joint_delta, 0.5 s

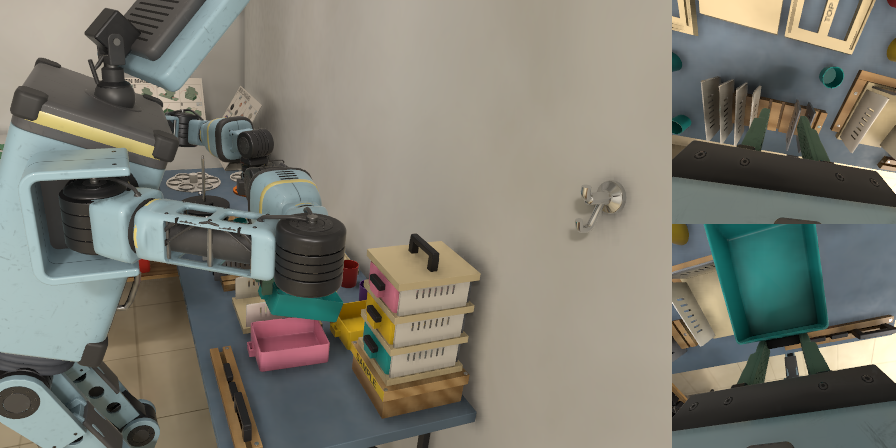R joints 111 41 -93 134 89 -88 92, 333 -139 171, -1 1 -100, 1 -100 -1, 43. L joints 90 55 -73 123 80 -97 66, 402 239 141, -1 0 -100, -1 -100 0, 40. Torso joints 452. Base. Camera 89 -1097 738, 35 85 -40, 93 -35 6

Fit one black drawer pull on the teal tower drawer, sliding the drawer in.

R500501500500499500498490 L500498500499500499500500 B506517499
